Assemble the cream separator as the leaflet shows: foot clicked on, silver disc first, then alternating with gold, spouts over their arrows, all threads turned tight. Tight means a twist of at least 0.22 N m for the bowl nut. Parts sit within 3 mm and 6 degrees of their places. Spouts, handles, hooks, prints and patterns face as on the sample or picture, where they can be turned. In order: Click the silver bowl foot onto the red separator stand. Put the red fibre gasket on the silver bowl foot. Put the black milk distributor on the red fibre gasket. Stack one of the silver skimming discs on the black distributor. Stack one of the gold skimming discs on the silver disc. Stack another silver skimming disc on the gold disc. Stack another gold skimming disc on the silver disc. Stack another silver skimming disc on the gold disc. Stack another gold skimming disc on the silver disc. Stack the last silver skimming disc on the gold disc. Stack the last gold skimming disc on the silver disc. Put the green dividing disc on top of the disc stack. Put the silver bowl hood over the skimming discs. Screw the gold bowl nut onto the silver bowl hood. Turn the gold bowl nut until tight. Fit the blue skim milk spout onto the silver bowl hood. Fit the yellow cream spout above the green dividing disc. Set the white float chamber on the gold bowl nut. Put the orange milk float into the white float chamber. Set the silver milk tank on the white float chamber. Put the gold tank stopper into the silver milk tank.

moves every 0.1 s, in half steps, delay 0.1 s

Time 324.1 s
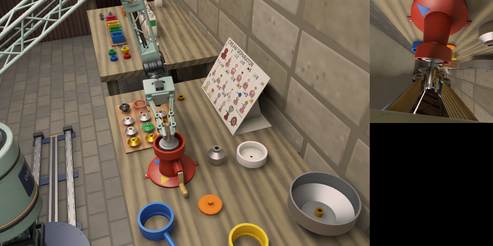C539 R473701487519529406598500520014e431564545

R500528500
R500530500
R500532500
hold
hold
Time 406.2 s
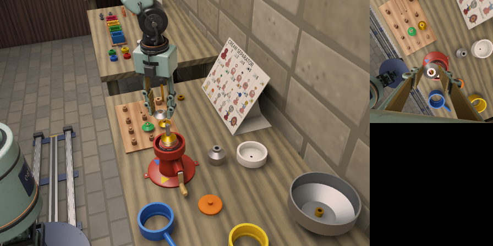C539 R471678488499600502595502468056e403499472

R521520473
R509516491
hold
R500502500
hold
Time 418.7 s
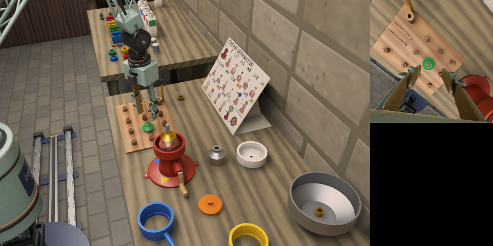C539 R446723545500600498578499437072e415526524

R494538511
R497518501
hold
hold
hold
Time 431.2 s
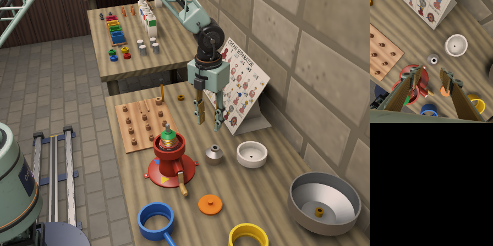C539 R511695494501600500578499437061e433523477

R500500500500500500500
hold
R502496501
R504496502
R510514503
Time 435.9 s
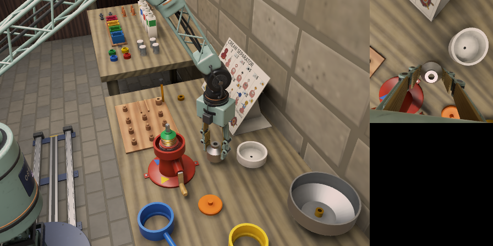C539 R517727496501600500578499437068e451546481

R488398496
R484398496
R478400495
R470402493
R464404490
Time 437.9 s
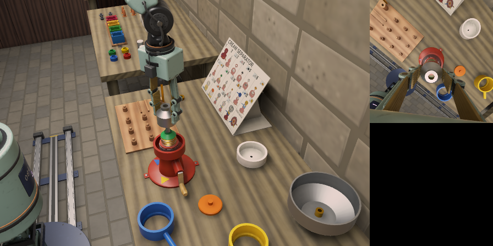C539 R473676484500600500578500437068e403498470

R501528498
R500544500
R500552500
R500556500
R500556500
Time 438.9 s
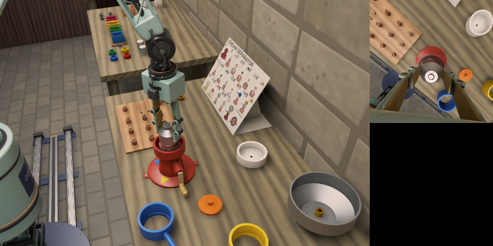C539 R474698484500600500578500437068e419509473

R500514500500500500519
R500508500
hold
hold
R500500500
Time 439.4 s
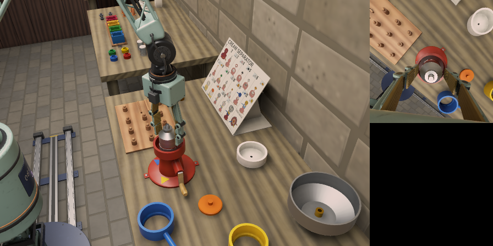C539 R474700484500600500578500437088e420511473

hold
hold
R500488500
R501470503
R500442513
R500426530
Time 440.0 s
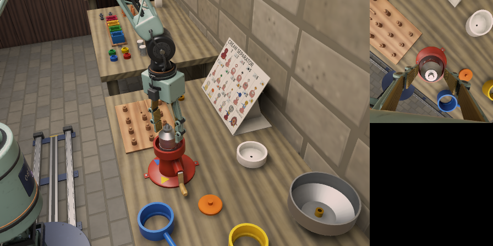C539 R474694485500600500578500437088e415507473

R503428558
R506446582
R508472601
R507490607500500500464
R508506610
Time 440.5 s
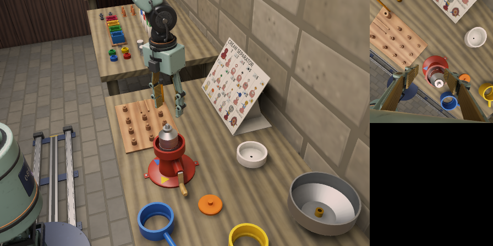C539 R475681507500600499578499437087e407503484

R506516609
R506520609
R506522609
R504526608
R507528607
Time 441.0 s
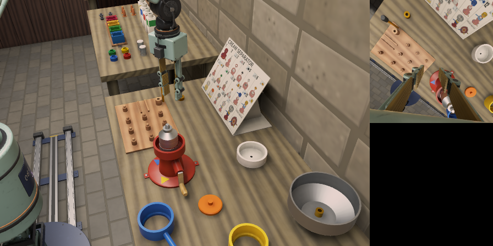C539 R477686536500600498578499437052e410511502

R507530607
R507530607
R505532607
R506536605
R507540603
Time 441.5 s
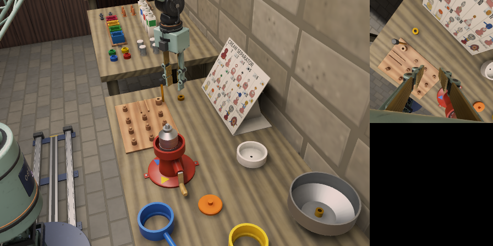C539 R478694564500600498578499437052e413522520

R507544603
R505548602
R507552599
R507560594
R506566591
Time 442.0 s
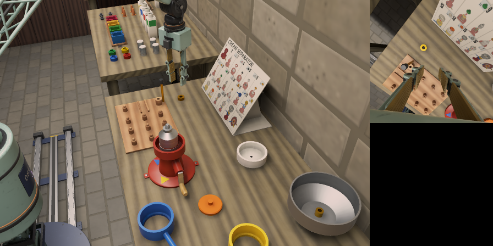C539 R480706591499600498578499437052e417539538

R505576582
R503582572
R503590554
R504588536
R501568519
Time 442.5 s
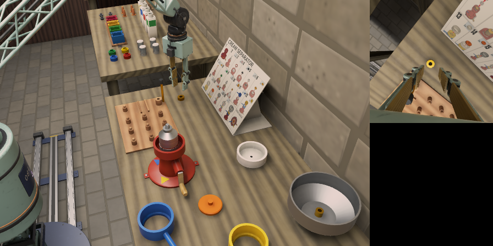C539 R481728608499600498578499437052e422559552

R501542507
R500520500
hold
hold
hold
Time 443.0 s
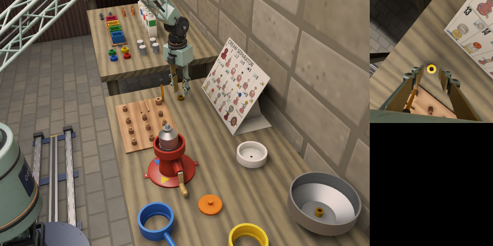C539 R481733609500600500578500437052e423562553

R501514498
R503526499
R502534501
R500530500
R500524500
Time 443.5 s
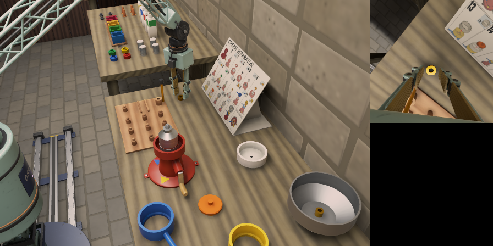C539 R482739608500600500578500437052e425567555

R500516500
hold
hold
hold
R500500500500500500470
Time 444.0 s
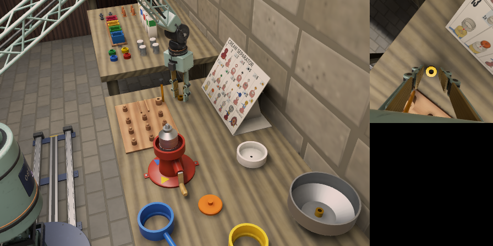C539 R482741608500600500578500437052e425568555

hold
R500502500
hold
hold
hold
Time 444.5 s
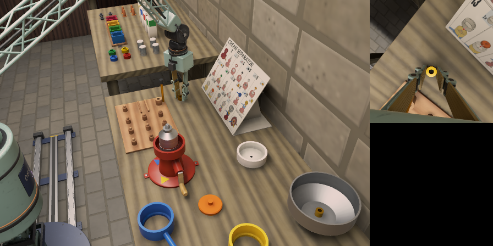C539 R482741608500600500578500437034e425568555

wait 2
R500488500
R500472496500498500500
R498448474500490500500
R497434451499484502500
R496430430501476503500
R496434417498472504500
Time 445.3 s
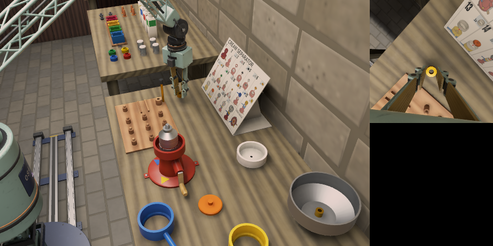C539 R481730601501600501583499444034e423554547

R495442407496470503500
R494444404496468503500
R495448402496466503500
R495450402496466503500
R495450402496466503500
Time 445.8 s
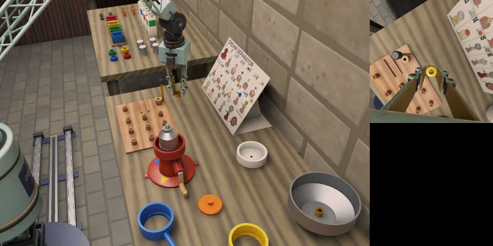C539 R479715576501600502596500472034e421535530

R496450401496466503500
R494452400496466503500
R494454400495466502500
R493452401495466502500
R495452402496466503500
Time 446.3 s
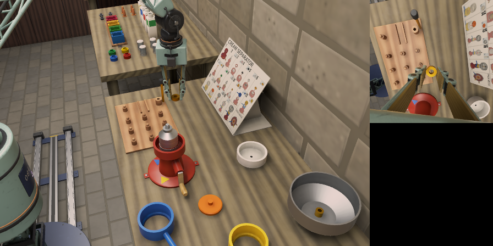C539 R478702550501600501600499503034e417520511

R494454400496466503500
R495456398497466501500
R495456398497466501500
R497456399496466500500
R497458399495466502500
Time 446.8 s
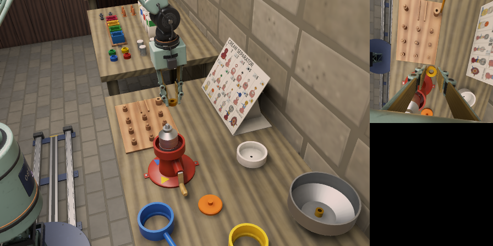C539 R476690523501600502594499535034e411508492

R495458398495466502500
R495460398496464503500
R493464397497464501500
R494474400497466501500
R496484410496470500500
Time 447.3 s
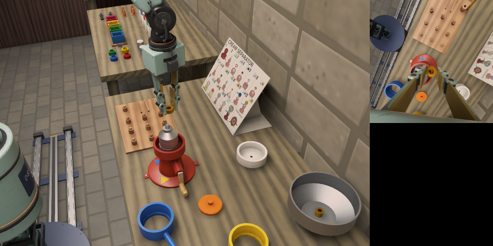C539 R474679496501600502577498563034e405500475

R497502437495478502500
R500512466495488502500
R502512488
R502504496
hold
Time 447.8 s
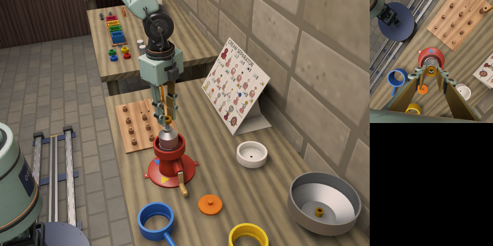C539 R473680484500600500568500573034e406500471

hold
R500506500
R500512500
R500514500
R500512500
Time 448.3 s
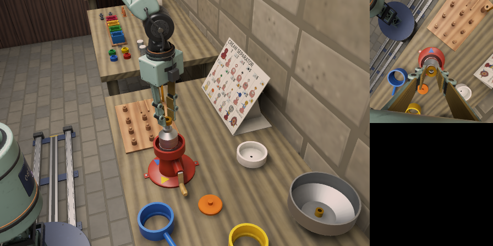C539 R473682484500600499568501573034e407501471

R500512500
R500512500
R500510500
R500506500
hold
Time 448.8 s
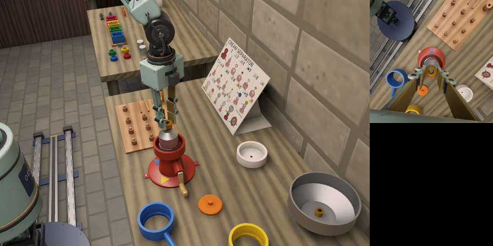C539 R473685484500600500568501573034e409502472

hold
R500502500501516498500
R500502500501534498500
R500502500500556500500
R500502500500574500500
